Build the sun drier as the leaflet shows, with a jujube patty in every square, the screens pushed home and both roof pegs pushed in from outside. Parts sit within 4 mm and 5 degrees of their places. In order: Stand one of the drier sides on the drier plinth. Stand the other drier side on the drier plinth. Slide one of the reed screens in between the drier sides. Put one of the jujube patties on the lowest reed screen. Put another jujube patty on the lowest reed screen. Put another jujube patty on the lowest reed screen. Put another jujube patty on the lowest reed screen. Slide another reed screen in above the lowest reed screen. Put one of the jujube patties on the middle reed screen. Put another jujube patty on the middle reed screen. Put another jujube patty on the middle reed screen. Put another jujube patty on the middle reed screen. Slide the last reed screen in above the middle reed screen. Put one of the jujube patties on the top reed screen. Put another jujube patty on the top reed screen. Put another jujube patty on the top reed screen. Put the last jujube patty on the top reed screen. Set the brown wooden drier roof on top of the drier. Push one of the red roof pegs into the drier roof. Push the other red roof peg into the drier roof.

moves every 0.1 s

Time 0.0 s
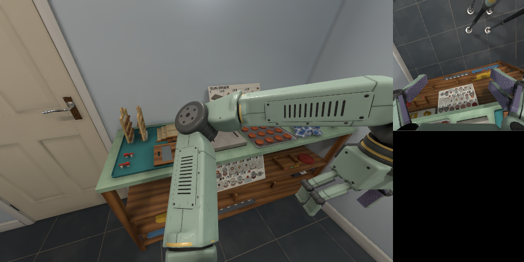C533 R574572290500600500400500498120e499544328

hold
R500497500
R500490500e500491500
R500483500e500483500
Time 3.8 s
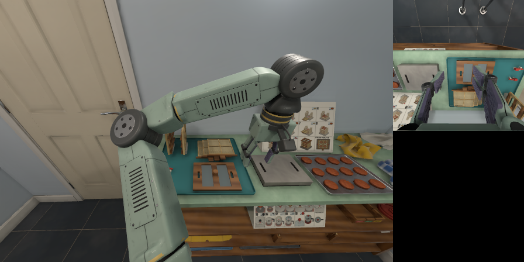C533 R544573328501599510400501498057e460546319

R465499544505500501500e472503485
R466500543505500500500e475502485
R465500545505500500500e476498482
R466500543504500501500e481501486
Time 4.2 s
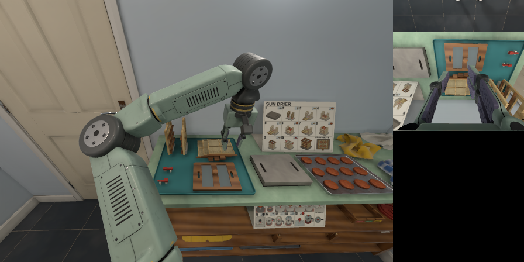C533 R528572347500599516400500498040e448546312

R466499543504500500500
R467500544505500500500
R466500544505500500500
R467500543504500501500
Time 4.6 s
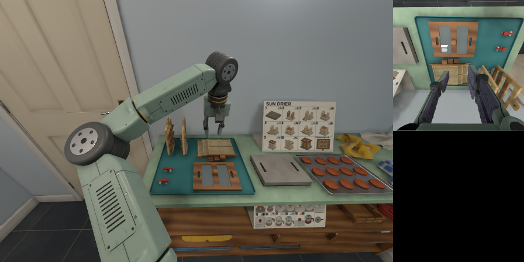C533 R514572365500598522400501499040e443549309

R465500545504500501500
R466500545505501500500
R466500544505500500500
R466500543505500500500
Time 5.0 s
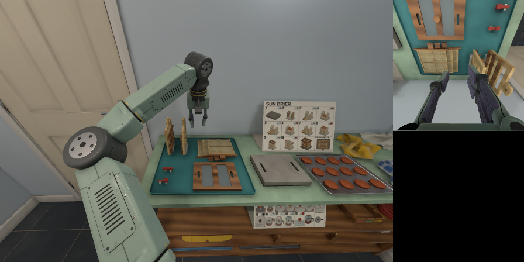C533 R498572384500596527400500499040e441552309

R466500545505500500500
R468502543505500501500
R475506536504500501500
R481510527503500500500
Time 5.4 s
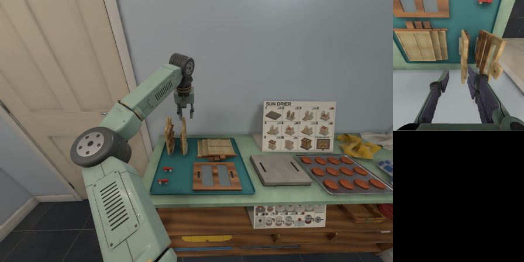C533 R485572400500595532400500499040e443554312

R490508515503500500500
hold
hold
hold
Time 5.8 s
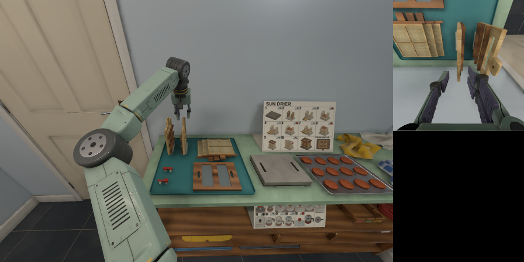C533 R481575405500594534400500499040e443555312

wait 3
R501500500
R501500500
hold
hold
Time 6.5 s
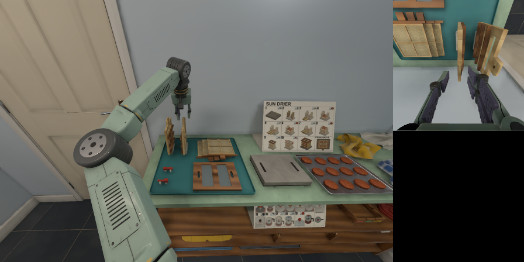C533 R482575405500594534400500499040e443555312

R499509500
R498519501
R498524501
R499523501
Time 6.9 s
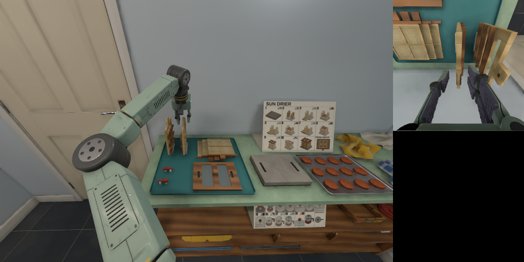C533 R481583406499594534400500499040e441559312

R500517500500501500500
R500513500
R500507500
hold
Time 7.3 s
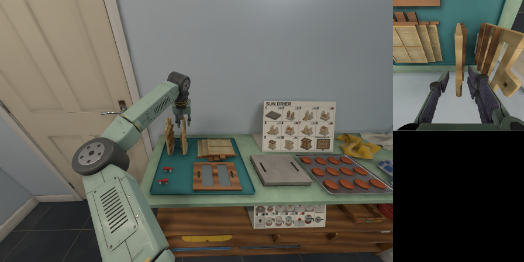C533 R481587406500594534400500500040e439562311

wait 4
R499500500
hold
hold
hold
R500500500500500500460
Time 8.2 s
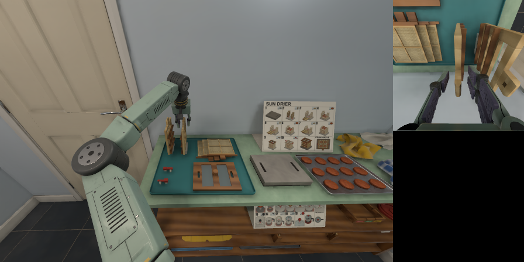C533 R481587406500594534400500500040e439562311

hold
hold
hold
hold
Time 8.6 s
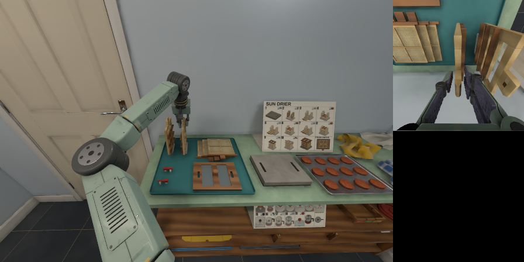C533 R481587406500594534400500500020e439562311

hold
hold
hold
hold
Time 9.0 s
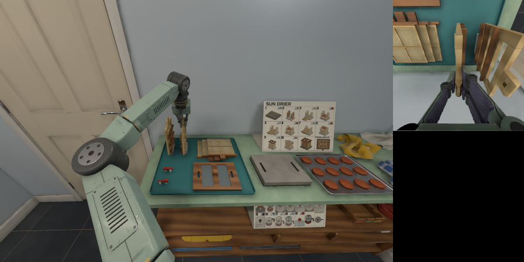C533 R481587406500594534400500500010e439562311

hold
R500493500
R500482500
R503472499
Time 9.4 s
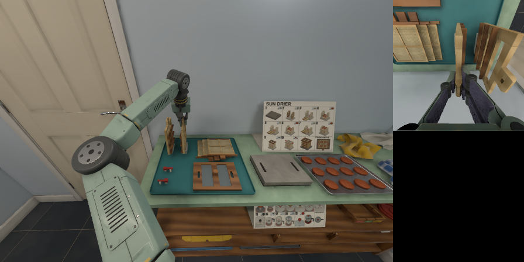C533 R481584406500594534400500500009e440560311

R508469498
R520475494
R537487489e513493508
R549496486
